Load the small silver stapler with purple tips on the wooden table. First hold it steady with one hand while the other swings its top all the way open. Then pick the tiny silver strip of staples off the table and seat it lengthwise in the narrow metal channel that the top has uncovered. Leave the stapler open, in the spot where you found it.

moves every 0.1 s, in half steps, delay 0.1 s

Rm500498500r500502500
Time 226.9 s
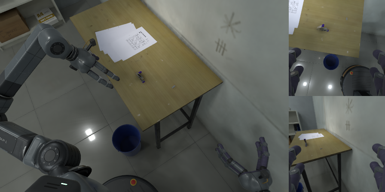C560 R584713305487515598599501513151t522413676i522587676m478587676r478413676e534726152 L439679385539590519562490423151t522588676i522412676m478412676r478588676e334667320

Rm500497500r500503500
Rm500486504r500514504
Rm500486504r500514504
Rm500486504r500514504
Rm500485503r500515503
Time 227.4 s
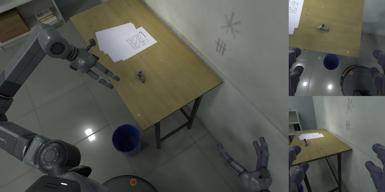C560 R584713305487515598599501513151t522413676i522587676m478573680r478427680e534726152 L439679385539590519562490423151t522588676i522412676m478412676r478588676e334667320

Rm500485502r500515502
Rm500485502r500515502
Rm500485501r500515501
Rm500485501r500515501
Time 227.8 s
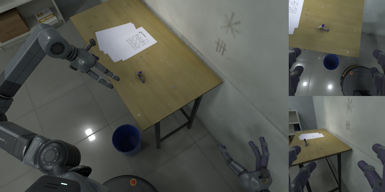C560 R584713305487515598599501513151t522413676i522587676m478558682r478442682e534726152 L439679385539590519562490423151t522588676i522412676m478412676r478588676e334667320

Rm500485500r500515500
Rm500485500r500515500
Rm500486499r500514499
Rm500486498r500514498
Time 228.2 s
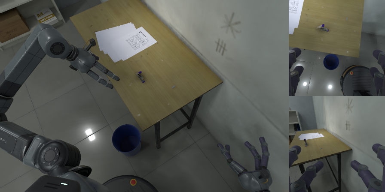C560 R584713305487515598599501513151t522412676i522587676m478538682r478462682e534726152 L439679385539590519562490423151t522588676i522412676m478412676r478588676e334667320

Rm500486498r500514498
Rm500486497r500514497
Rm500486497r500514497
Rm500489497r500511497
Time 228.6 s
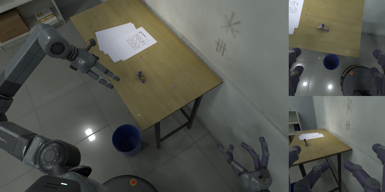C560 R584713305487515598599501513151t522412676i522587676m478522679r478478679e534726152 L439679385539590519562490423151t522588676i522412676m478412676r478588676e334667320

Rm500492497r500508497
hold
hold
hold
R498500502 Lt500499500i500501500m500501500r500499500
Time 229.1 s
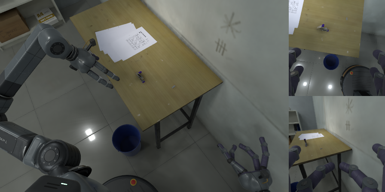C560 R584713305487515598599501513151t522412676i522587676m478514676r478486676e534726152 L439679385539590519562490423151t522588676i522412676m478412676r478588676e334667320

R488498514 L505500505500496500500t500491500i500509500m500509500r500491500
R473496529500498500500 L511500514500490500500t500488500i500512500m500512500r500488500
R458496548498496500500 L516500523498484502500t500489500i500511500m500511500r500489500
R446496561498496498500 L519500529498480502500t500492500i500511500m500511500r500489500
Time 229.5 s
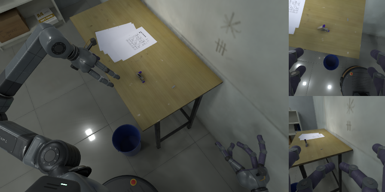C560 R580712309485515598599501515151t522412676i522587676m478514676r478486676e535727155 L440679387538590521566490426136t522578676i522422676m478422676r478578676e336665323

R439492568498496498500 L524500534498476502500t500495500i500511500m500511500r500489500
R436490571498496500500 L527500536500474502500t500495500i500511500m500511500r500489500
R434490571498496500500 L529500535500474502500t500494500i500511500m500511500r500489500
R434490571500494498500 L529498535500474502500t500493500i500511500m500511500r500489500
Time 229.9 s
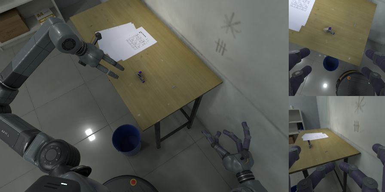C560 R568711322483517597598501518151t522412676i522587676m478514676r478486676e538729162 L445679394532591525577490437118t522571676i522433676m478433676r478567676e339662330

R436488571500494498500 L529500537500474502500t500492500i500511500m500511500r500489500
R436488571498496500500 L529500537500474502500t500492500i500512500m500512500r500488500
R434486571498496500500 L529500537498474502500t500491499i500512499m500512499r500488499e539498550
R434486571498496498500 L529500535498474502500t500491500i500512494m500512494r500488494e541504549
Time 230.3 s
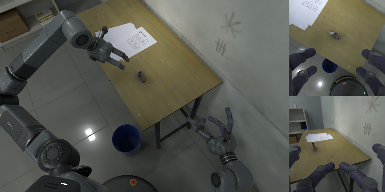C560 R554709338479518596598500521151t522412676i522587676m478514676r478486676e539733176 L451679402525592530588491454096t522562676i522446676m478446676r478554676e346659340

R436488571498496498500 L529502535500474502500t500491500i500512487m500512487r500488487
R436488571498496498500 L529502537500474502500t500491500i500512481m500512481r500488481
R434488571498494500500 L529502537500474502500t500489494i500504492m500504492r500496492
R434488571498494500500 L529504537500474502500t500488489i500503492m500503492r500497492
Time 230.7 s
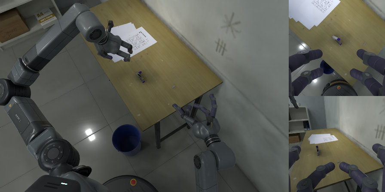C560 R539706354476520595597500525151t522412676i522587676m478514676r478486676e538735193 L457679410517593533596492472068t522551676i522463664m478463664r478537664e356660351

R436488571 L527508536501474504500t500488484
R436488571500496498500 L527508536501474504500t500490488i500502498m500502498r500498498
R436490571498494498500 L527508536500474502500t500491498i500510495m500510495r500490495
R436490573 L527512536498474502500t500501500i500500499m500500499r500500499
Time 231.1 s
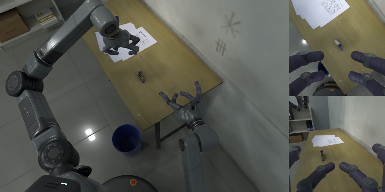C560 R523703372471521593596500529151t522412676i522587676m478514676r478486676e533735214 L463681420507593535600494495048t522534660i522466657m478466657r478534657e370661361

R436492573498496500500 L525516536498474502500t500500497i500500499m500500499r500500499
R436494573498496498500 L525518536500474502500t500502494i500495501m500495501r500505501
R438494572498496498500 L522520535500472502500
R438496572500496500500 L520522533500474502500
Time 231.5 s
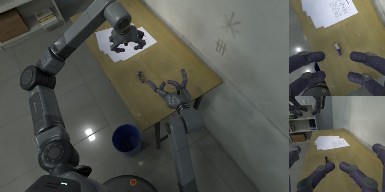C560 R510702386469523592595500532151t522412676i522587676m478514676r478486676e529732227 L468684427500594535599496512046t522533658i522468656m478468656r478532656e378663366

R438498572500496500500e475470565 L518528531501474504500
R438500574498494498500e475466565 L516532530501474504500
R442504575e469464567 L511534526500474502500
R442512575498496500500e469462563 L506536523500474502500
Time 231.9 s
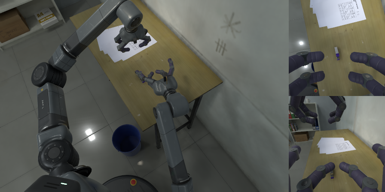C560 R496702402465524590593500536151t522412676i522587676m478514676r478486676e523726242 L472690434491594533595498533048t522534656i522466656m478466656r478533656e388665370

R448518570498496500500e486450555 L503536518500478502500
R457522565498496500500e503442548 L502532512498482502500
R474520549500498500500e509446537 L501522508500486502500
R486516533500498500500e511458525 L501514504500490500500
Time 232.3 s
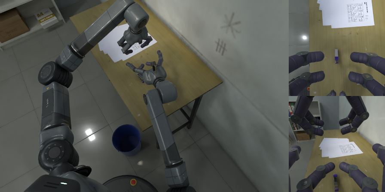C560 R483706420462526589592500540151t522412676i522587676m478514676r478486676e520712257 L472698439483594529587500550048t522534656i522466656m478466656r478534656e394667371

R495506515e506476513 L500506500
Re503494504
R502500498
hold
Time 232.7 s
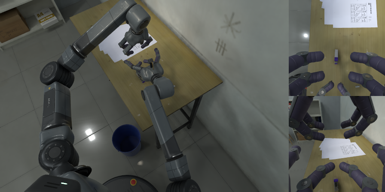C560 R482707423461526588591500540151t522412676i522587676m478514676r478486676e521709258 L472700439482594529585500552048t522534656i522466656m478466656r478534656e394667371

hold
hold
R500502500 L500502500
R500510500e500510500 L500510500e500504500
R500520498e502522500 L500520498e500516500
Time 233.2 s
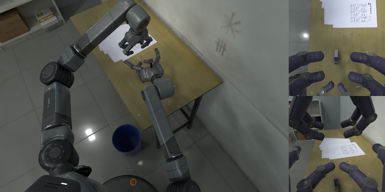C560 R482708423461526588591500540151t522412676i522587676m478514676r478486676e521709258 L472700439482594529585500552048t522534656i522466656m478466656r478534656e394667371

R502532500e502534500 L500530500e500532500
R502540500e500540500 L500540500e500542500
R500550500e498544498 L500550500e500544500
R500550500e498544498 L500552500e498542500
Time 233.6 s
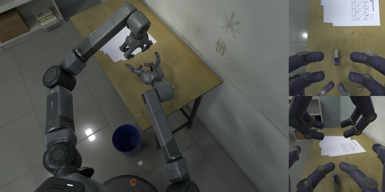C560 R482717423461526588592500540151t522412676i522587676m478514676r478486676e521718258 L472710439482594529585500552048t522534656i522466656m478466656r478534656e394675371

R500544498e500544500 L500544500e500542500
R500542498e500544500 L500542498e500542500
R500542500e500542500 L500542498e500542500
R500542500e500542500 L500542500e500542500
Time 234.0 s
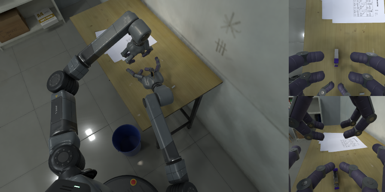C560 R482727423461526588592500540151t522412676i522587676m478514676r478486676e520728258 L472720439482594529585500552048t522534656i522466656m478466656r478534656e393685371

R500542500e500542500 L502540500e502542500
R500540498e500542500 L502538500e502542500
R500538498e500540500 L500538498e500542500
R500540500e500540500 L500540498e500540500
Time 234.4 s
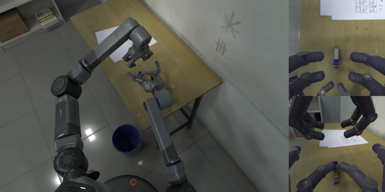C560 R482736423461526588591500540151t522412676i522587676m478514676r478486676e520737258 L472729439482594529585500552048t522534656i522466656m478466656r478534656e393694371

R500542500e500542500 L500540500e500540500
R500542500e500542500 L500542500e500542500
R502538500e500540500 L500540500e500542500
R502536498e500540500 L500538500e502540500
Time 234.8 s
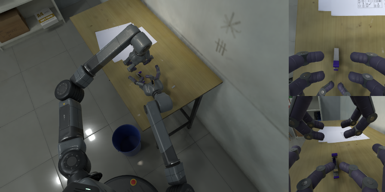C560 R482745423461526588592500540151t522412676i522587676m478514676r478486676e520744258 L472737439482594529585500552048t522534656i522466656m478466656r478534656e393701371

R500536498e500540500 L500536498e500538500
R500540500e500540500 L500540498e500540500
R500538500e500540500 L500536500e502540500
R500528500e502536502 L500528500e504538501
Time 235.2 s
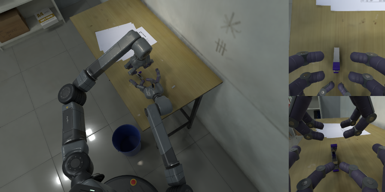C560 R482754423461526588592500540151t522412676i522587676m478514676r478486676e520755258 L472746439482594529585500552048t522534656i522466656m478466656r478534656e393712371

R500516500e502524502 L500514500e504526501
R500504498e502508500 L500504498
hold
hold
